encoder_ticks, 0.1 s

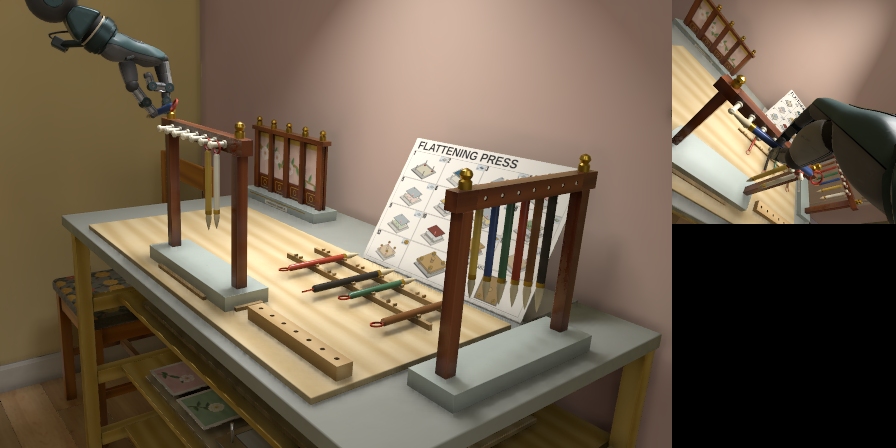R joints -47 20 127 -20 -12, 422 396 339, 27 11 -95, 54 81 25, 0, tips 16 36 124, 16 57 126, 6 45 63. Torso joints 782. Base. Camera 1074 -568 462, -30 91 -28, 95 32 5
1517,2279,3496,1823,1915,0,16,36,124,16,57,126,6,45,63,782,0,0,2048

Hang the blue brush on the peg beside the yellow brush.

1519,2320,3551,1655,1755,0,18,48,120,18,45,122,6,45,63,782,0,0,2048
